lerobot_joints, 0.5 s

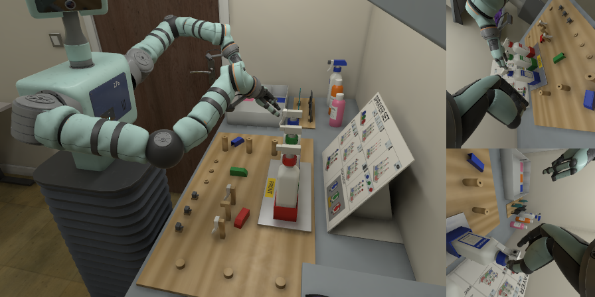R joints 78 12 -48 78 64 -70 -14, 570 146 255, 71 0 -70, -1 100 -1, 20, tips 13 16 105, 13 63 106, 6 36 62. L joints 46 106 -36 122 118 -53 -12, 428 338 270, 28 20 -94, -57 82 0, 0, tips 18 -37 67, 14 -40 105, 5 -37 62. Torso joints 317. Base. Camera 635 -724 647, -24 82 -52, 97 24 -5
{"right_j1.pos": 78.3, "right_j2.pos": 12.2, "right_j3.pos": -47.6, "right_j4.pos": 77.7, "right_j5.pos": 63.9, "right_j6.pos": -70.0, "right_j7.pos": -14.2, "right_grip.pos": 25, "right_thumb_x.pos": 12.8, "right_thumb_y.pos": 16.3, "right_thumb_z.pos": 104.6, "right_index_x.pos": 13.0, "right_index_y.pos": 62.6, "right_index_z.pos": 105.6, "right_middle_x.pos": 5.6, "right_middle_y.pos": 36.1, "right_middle_z.pos": 61.9, "left_j1.pos": 46.3, "left_j2.pos": 106.3, "left_j3.pos": -36.0, "left_j4.pos": 122.3, "left_j5.pos": 117.7, "left_j6.pos": -53.0, "left_j7.pos": -11.8, "left_grip.pos": 0, "left_thumb_x.pos": 17.7, "left_thumb_y.pos": -37.2, "left_thumb_z.pos": 67.3, "left_index_x.pos": 14.4, "left_index_y.pos": -40.1, "left_index_z.pos": 104.5, "left_middle_x.pos": 4.9, "left_middle_y.pos": -36.6, "left_middle_z.pos": 62.5, "t1.pos": 317.4, "forward.pos": 0.0, "left.pos": 0.0, "turn_left.pos": 0.0}

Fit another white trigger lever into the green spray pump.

{"right_j1.pos": 61.5, "right_j2.pos": 26.1, "right_j3.pos": -49.9, "right_j4.pos": 108.5, "right_j5.pos": 58.2, "right_j6.pos": -76.9, "right_j7.pos": -2.1, "right_grip.pos": 26, "right_thumb_x.pos": 12.9, "right_thumb_y.pos": 16.1, "right_thumb_z.pos": 104.6, "right_index_x.pos": 13.0, "right_index_y.pos": 62.5, "right_index_z.pos": 105.7, "right_middle_x.pos": 5.6, "right_middle_y.pos": 36.1, "right_middle_z.pos": 62.0, "left_j1.pos": 46.3, "left_j2.pos": 106.3, "left_j3.pos": -36.0, "left_j4.pos": 122.2, "left_j5.pos": 117.8, "left_j6.pos": -53.0, "left_j7.pos": -11.9, "left_grip.pos": 0, "left_thumb_x.pos": 17.7, "left_thumb_y.pos": -37.3, "left_thumb_z.pos": 67.3, "left_index_x.pos": 14.1, "left_index_y.pos": -40.3, "left_index_z.pos": 104.6, "left_middle_x.pos": 4.9, "left_middle_y.pos": -36.6, "left_middle_z.pos": 62.4, "t1.pos": 317.4, "forward.pos": -0.1, "left.pos": 0.1, "turn_left.pos": 0.0}
